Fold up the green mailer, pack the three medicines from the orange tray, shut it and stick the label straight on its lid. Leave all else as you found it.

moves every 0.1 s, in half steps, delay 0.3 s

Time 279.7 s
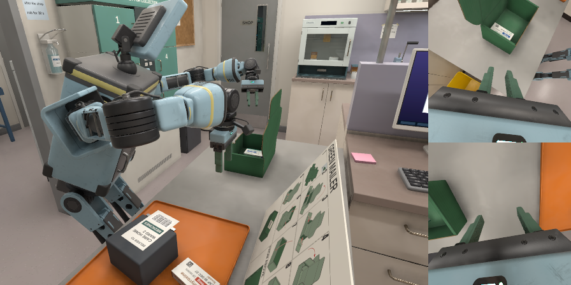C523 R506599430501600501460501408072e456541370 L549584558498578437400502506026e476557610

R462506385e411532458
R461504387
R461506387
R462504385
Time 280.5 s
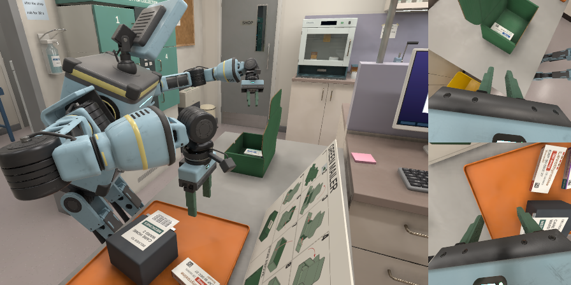C523 R489601381501600501460501408072e418555351 L549584558498578437400502506026e476557610

R462506385
R461506387497502501500e467518503
R463504388e475516504
R474502420e487512501
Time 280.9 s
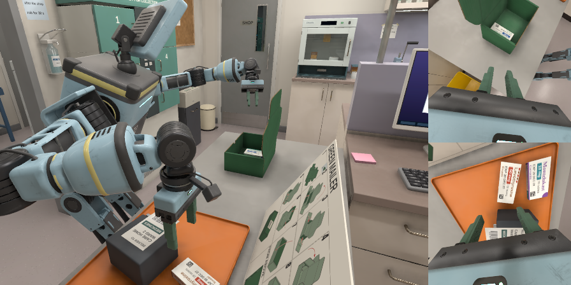C523 R481601357500600501460501408072e405561349 L549584558498578437400502506026e476557610

R489500466
hold
hold
hold
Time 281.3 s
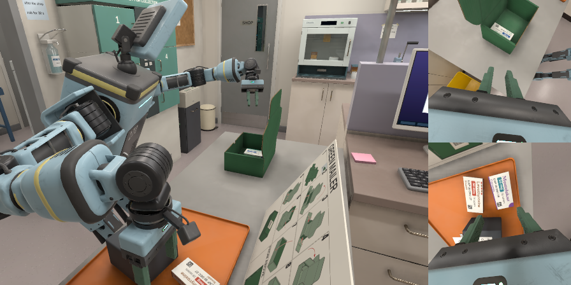C523 R474602335500600500459500409072e399564350 L549584558498578437400502506026e476557610

hold
R502530494
R502560490500498500500
R498576493
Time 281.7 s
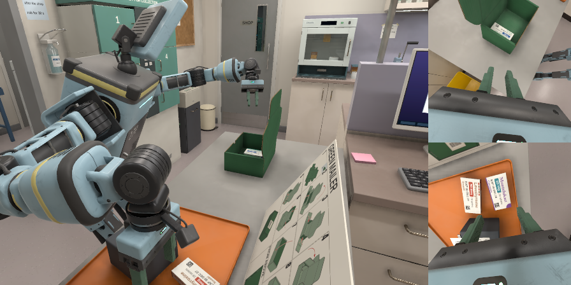C523 R473602334500600500459500409072e399565350 L549584558498578437400502506026e476557610

R499574497
R500562500
R500542500
R500522500
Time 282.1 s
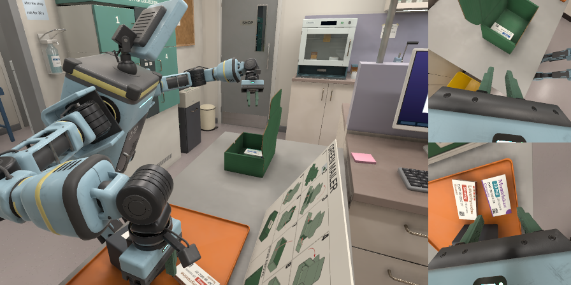C523 R474613333499600500460500408072e398565350 L549584558498578437400502506026e476557610

hold
hold
hold
hold
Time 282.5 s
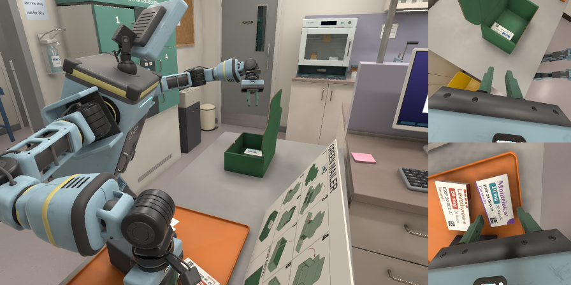C523 R474622333500600500460500408072e398565350 L549584558498578437400502506026e476557610

R500500500500500500473
hold
hold
hold
hold
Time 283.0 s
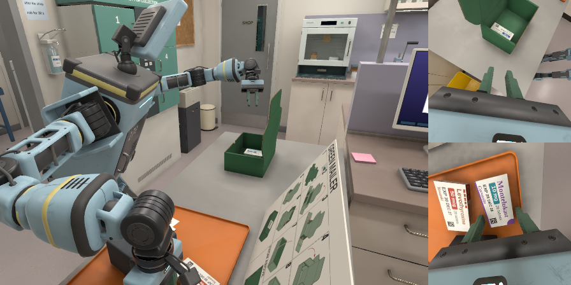C523 R474623333500600500460500408053e398565350 L549584558498578437400502506026e476557610

hold
R500500500500500500490
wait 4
R502452501
R501404503
R505384510
R508396524
R521430557
